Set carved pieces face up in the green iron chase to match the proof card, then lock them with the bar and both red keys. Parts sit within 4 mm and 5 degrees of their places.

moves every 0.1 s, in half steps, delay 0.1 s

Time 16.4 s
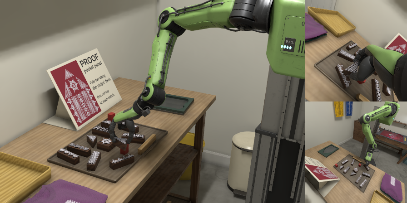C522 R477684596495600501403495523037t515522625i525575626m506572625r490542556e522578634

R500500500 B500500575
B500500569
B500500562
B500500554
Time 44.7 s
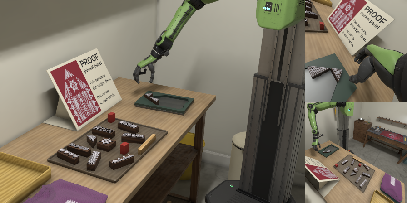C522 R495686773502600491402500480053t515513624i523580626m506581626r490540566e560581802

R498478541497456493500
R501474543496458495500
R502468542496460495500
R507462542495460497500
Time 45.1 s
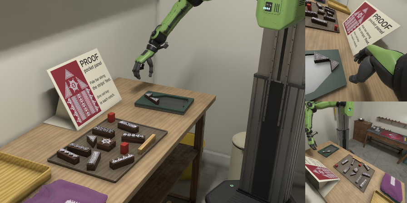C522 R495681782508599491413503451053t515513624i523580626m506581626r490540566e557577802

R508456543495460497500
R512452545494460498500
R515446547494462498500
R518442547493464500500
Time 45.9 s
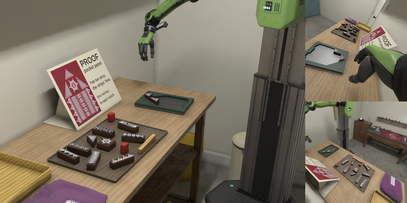C522 R500660800514598489449497414053t515513624i523580626m506581626r490540566e553572801

R506482509
R503492502498496499500
hold
R501500498500500500500
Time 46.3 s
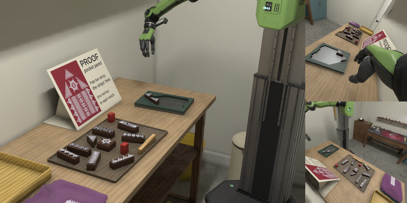C522 R501657802515598488455496411053t515513624i523580626m506581626r490540566e553572800

hold
R501500498 B505500504
B515500511
R499500497 B526500520
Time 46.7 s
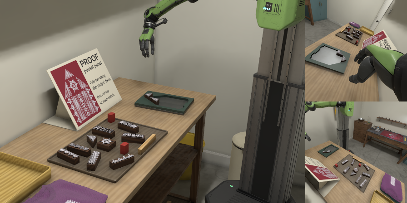C522 R500657800515598487455495411053t515513624i523580626m506581626r490540566e552572799

B536501527
R495500490 B545501535
B553502540
B559502545
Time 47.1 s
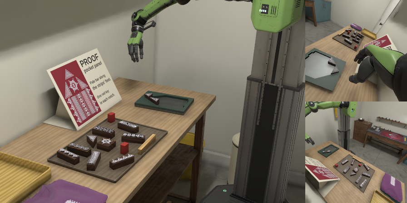C522 R484657774516598489463496407053t515513624i523580626m506581626r490540566e538572781

B565503549
R500500496 B569503552
B571504553
B570504553
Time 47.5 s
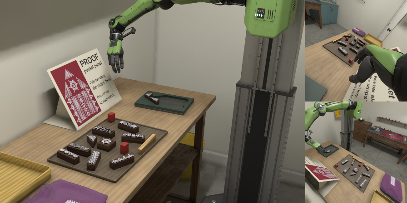C522 R462657727518598491477496403053t515513624i523580626m506581626r490540566e515572743

B568503551
B565503547
B560503545
B554502541
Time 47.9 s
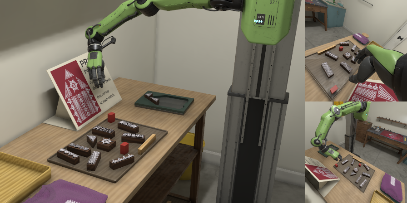C522 R447657676519598494491496400053t515513624i523580626m506581626r490540566e497572699

R502498501 B545502533
B536501527
B527501520
B516501511
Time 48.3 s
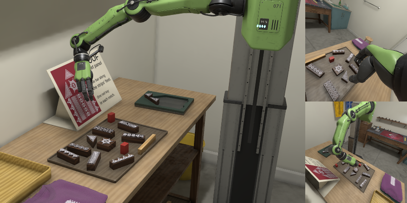C522 R442657642519598497501496400053t515513624i523580626m506581626r490540566e489572667

R502498508
hold
hold
hold
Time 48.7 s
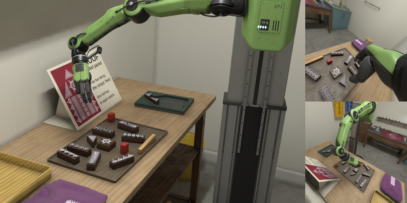C522 R442657639519598496502496400053t515513624i523580626m506581626r490540566e488572661

hold
hold
R501500498
hold
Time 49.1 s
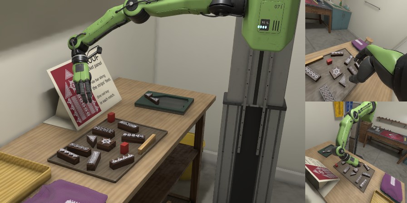C522 R441657638519598496502496400053t515513624i523580626m506581626r490540566e488572661

hold
hold
B500500500
R500504500
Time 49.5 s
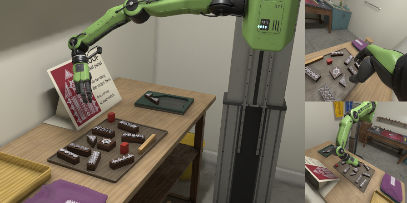C522 R442657638519598496502496400053t515513624i523580626m506581626r490540566e488572661

R500516500e500518500
R502534501e500534500
R500548500e500546500
R498556499e501548503
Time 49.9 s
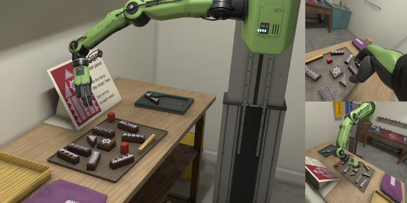C522 R442662638519598496502496400053t515513624i523580626m506581626r490540566e488576661

R498554499e502548501
R500550500e500546500
R499546502e500546500
R497546501e500546500
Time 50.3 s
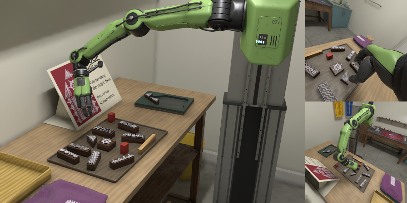C522 R442673638518598496502496400053t515513624i523580626m506581626r490540566e488586662

R497548501e500546500
R498546499e500546500
R498536499e499544497
R498520499e498528496
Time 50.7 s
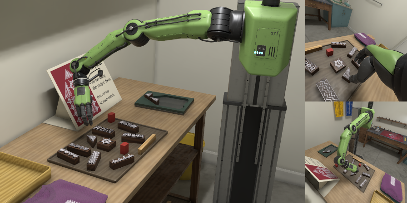C522 R442683638518598496502496400053t515513624i523580626m506581626r490540566e488596662

hold
hold
hold
hold
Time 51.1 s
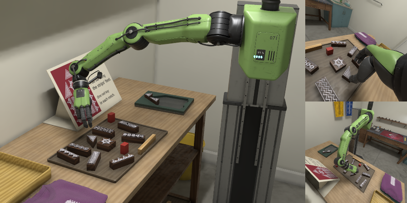C522 R441684638519598496502496400053t515513624i523580626m506581626r490540566e488599661

R502500501
R503506499
R508514495
R511526493501500503500
R515536491503500507500
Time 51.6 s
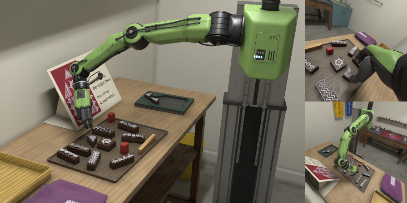C522 R442686638519598496502496400053t515513624i523580626m506581626r490540566e488600661

R515542491504500509500
R513542491503500511500
R508536495501500513500
R504532498501500513500
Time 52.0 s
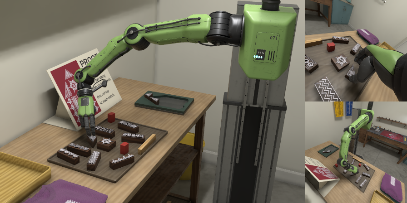C522 R445694636513599498502498400053t515513624i523580626m506581626r490540566e489600663

R503522499502500508500
hold
R500502500
hold
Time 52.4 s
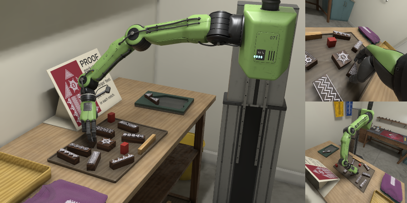C522 R445698636507600499502499400053t515513624i523580626m506581626r490540566e490602665

hold
R500504500501500503500
R500508500501500506500
R503514499500500507500
R503516499500500507500
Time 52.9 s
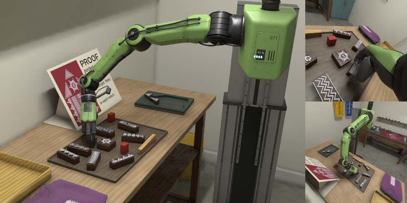C522 R445700636505600500502500400053t515513624i523580626m506581626r490540566e490602665

R503516499500500507500
R501512498501500506500
hold
hold
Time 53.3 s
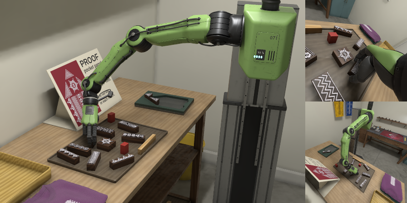C522 R445703636500600500502500400053t515513624i523580626m506581626r490540566e491603666

R500500500
Rt500509500i500491500m500491500
Rt500503500i500499500m500498500
Rt500508499i500497499m500497499r500500499
Rt500509499i500497499m500497499r500500497
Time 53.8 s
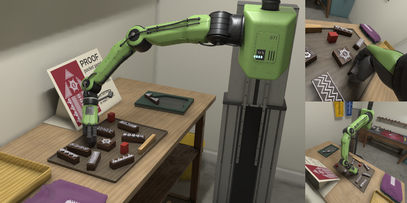C522 R445703636500600500502500400045t515517625i524577626m506577626r490540566e491603666

Rt500510499i500495500m500495499
Ri499495500m500495499r500500497
R500494500t500508499i499495500m500494499r500500497
R500486500499498494500t500508499i499495499
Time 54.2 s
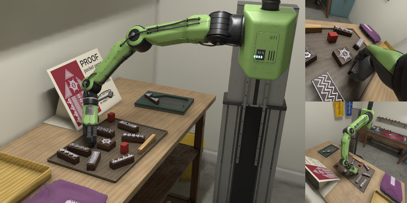C522 R445703636500600500502500400039t515521624i524574626m506576625r490540562e491603666

R497472501499500487500t500509499m501494499r500500497
R497460501497502482500i499496499m501494499
R494442498498494480500r500501497
R490422496501478484500
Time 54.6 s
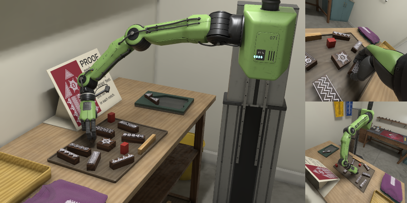C522 R445696636510599499502498400038t515521625i524572625m506575625r490540559e489601664

R490428496502476489500
R495462497502486494500t501509498r500501499
R500490500501496498500
hold
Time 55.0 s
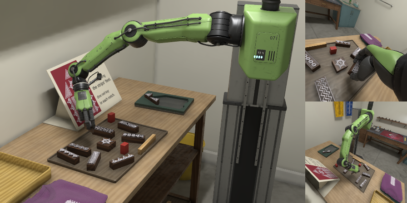C522 R443685635516599501514499401038t515521624i524572625m506575625r490542557e486597659

hold
hold
hold
hold
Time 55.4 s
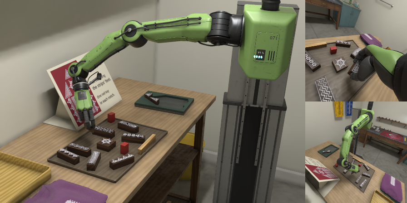C522 R443685635516599502515499401038t515521624i524572625m506575625r490542556e486596659

B500500497
B500500486
B500500471
R502500504 B500500456
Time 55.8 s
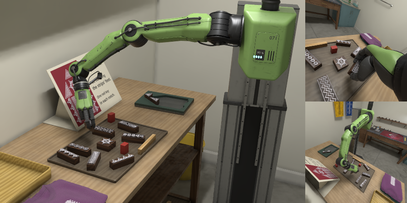C522 R443685639516599501512499401038t515521624i524572625m506575625r490542556e486596660

R501500506 B500500444
B500500434
R501498503 B500500427
B500500424
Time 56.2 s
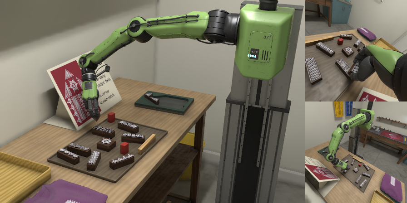C522 R446685668516599498495499400038t515521624i524572625m506575625r490542556e491596679

B500500424
B500500428
B500500436
B500500446
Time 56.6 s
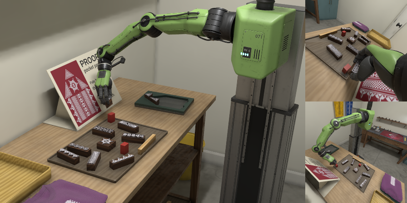C522 R456685703516599495474499403038t515521624i524572625m506575625r490542556e502597704

B500500458
R499500497 B500500472
R498500496 B500500488
R497500493 B495500498
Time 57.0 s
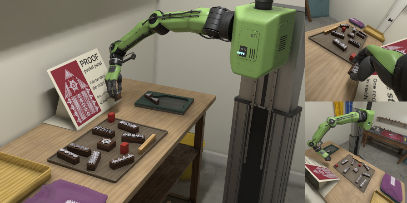C522 R463685719515599493464499407038t515521624i524572625m506575625r490542556e512597718

B486500501
B474500501
R506498506 B463500501
B452500501
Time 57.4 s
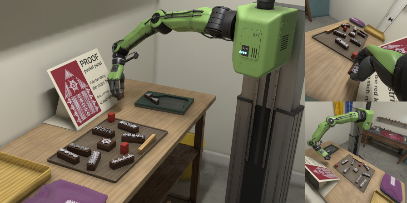C522 R468685724515599493464499407038t515521624i524572625m506575625r490542556e515596722

B444500501
B438500501
B434500501
B431500501
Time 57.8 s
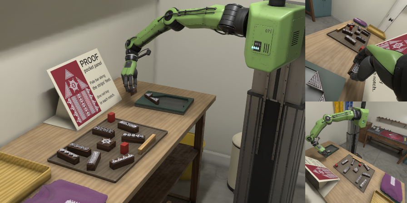C522 R483685742515599493464499407038t515521624i524572625m506575625r490542556e530596739

B431500500
B433500500
B437500500
B443500500
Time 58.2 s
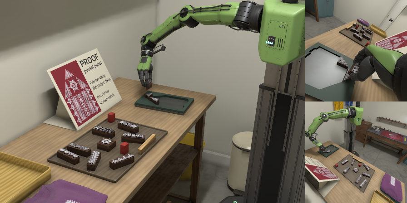C522 R502685764515599493464499407038t515521624i524572625m506575625r490542556e549596760

B451500500
B460500500
B471500500
B483500500
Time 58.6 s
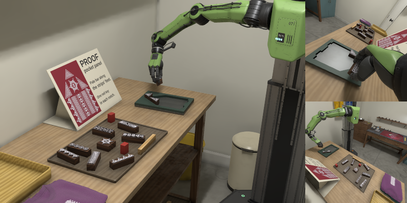C522 R515685778515599493464499407038t515521624i524572625m506575625r490542556e563596776

hold
hold
hold
hold
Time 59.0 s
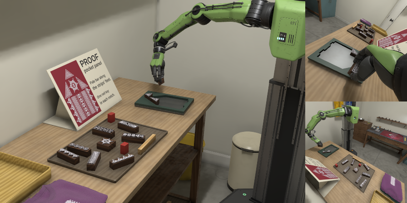C522 R517685780515599493464499407038t515521624i524572625m506575625r490542556e565596779

hold
R502498501 B500500500
R500488500e500490500
R499474497e500474500
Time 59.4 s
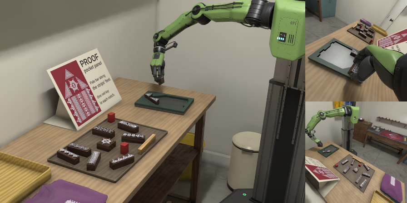C522 R517685780515599493464499407038t515521624i524572625m506575625r490542556e565596779

R499460497e500460500
R503448499e498456499
R503442499e498452499
R501446498e498452499
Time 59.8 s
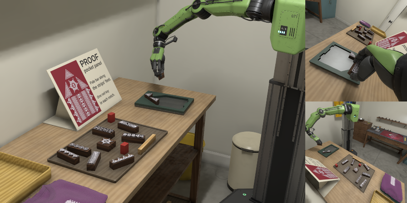C522 R517676780515599493464499407038t515521624i524572625m506575625r490542556e565589779

R501450498e500454500
R503452499e500454500
R503450499e500454500
R504450498e500454500
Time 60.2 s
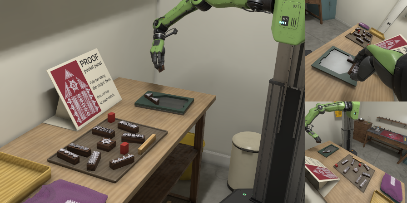C522 R516666780516599493464499407038t515521624i524572625m506575625r490542556e565579779

R504452498e500454500
R502462497e502456501
R501476498e503468502
hold
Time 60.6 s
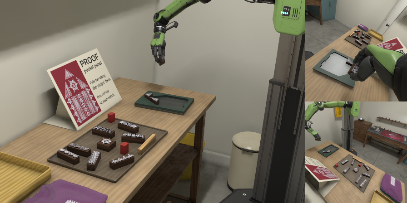C522 R517657780515599493464499407038t515521624i524572625m506575625r490542556e565569779

hold
hold
hold
hold
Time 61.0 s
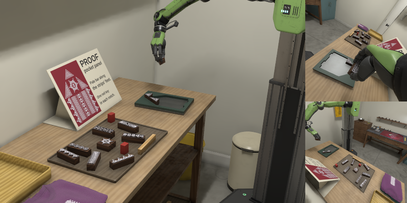C522 R517656780515599493464499407038t515521624i524572625m506575625r490542556e565568779

R500510496503508499500
R500524493507516497500
R499540490510526495500
R497550489513534494500
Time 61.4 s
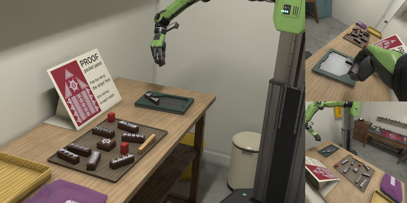C522 R516660779516599495457502410038t515521624i524572625m506575625r490542556e566568779

R498556485515540495500
R501558484517544496500
R502556485515546498500
R504552486516548501500
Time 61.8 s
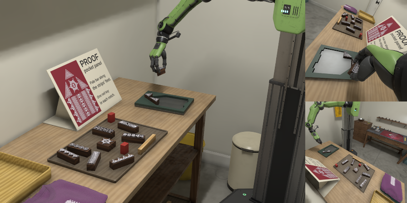C522 R517672776520598500433514427038t515521624i524572625m506575625r490542556e567568780

R505546484515548502500
R508542484511548505500
R510536485510548506500
R513530487511548509500
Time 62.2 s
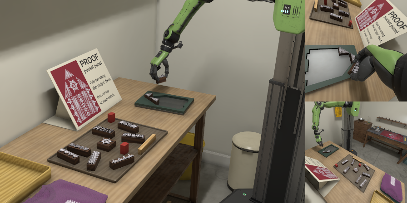C522 R518681773519598502412518456038t515521624i524572625m506575625r490542556e569569782

R515524488511548509500
R517518487508550510500
R519514488507550511500
R522506488506550513500
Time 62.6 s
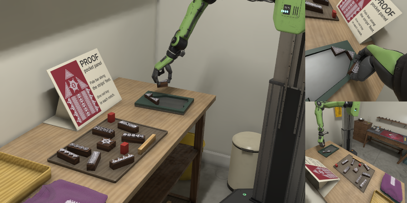C522 R521686770513599503401514491038t515521624i524573625m506575625r490542556e571571783

R525500487505548515500
R526496488504548517500
R525490490504544517500
R526488493502540515500
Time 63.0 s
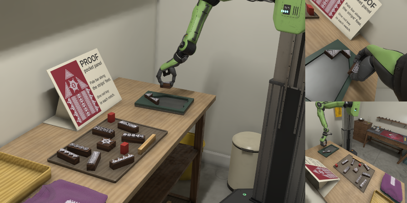C522 R526686768503600503404502527038t515521624i524572625m506575625r490542556e575574785

R523488493501532513500
R518490495501524510500
R510494499501512506500
R504498500
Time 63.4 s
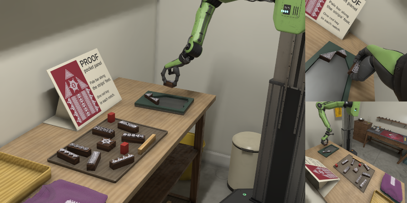C522 R529684766496600504412494546038t515521624i524572625m506575625r490542556e578576786

hold
hold
R500506496
R499514490500500500500
R495524485
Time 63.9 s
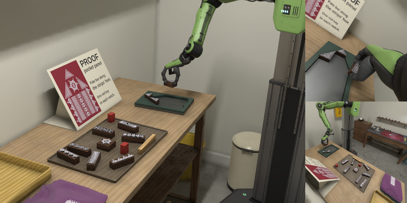C522 R530684766496600504412494547038t515521624i524572625m506575625r490542556e579577786

R493530484
R494534487499500497500
R495536490
R496540495499500497500
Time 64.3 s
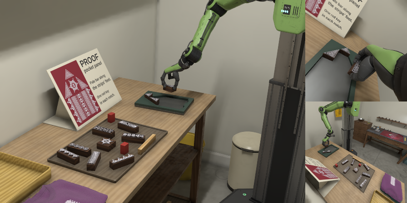C522 R529690763497600504412495547038t515521624i524572625m506575625r490542556e587588786

R497540498500500496500
R497534501
R498524499499500497500
R500516500
